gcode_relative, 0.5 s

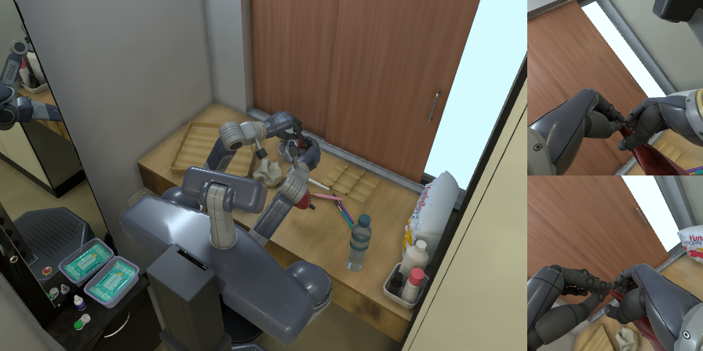R 529 110 1208, 52 83 -21, 85 -53 0, 29, tips 15 25 125, 21 70 125, 4 69 125, -12 69 122, -27 74 110. L 523 107 1244, 61 -30 -73, -66 32 -68, 0, tips 14 -41 125, 25 -48 125, 4 -48 126, -12 -47 121, -28 -49 110. Base. Camera -453 -498 2235, 55 43 -72, 60 -80 -1

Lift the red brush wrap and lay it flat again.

T1 G91 G1 X0.0 Y0.0 Z0.0 A0.0 B0.0 C0.0 S13.3
T1 M100 (thumb) 0.2 5.8 0.0
T1 M100 (index) 0.0 -5.7 0.0
T1 M100 (middle) 0.0 -7.5 0.0
T1 M100 (ring) 0.0 -7.5 0.0
T1 M100 (little) -0.1 -6.5 0.0
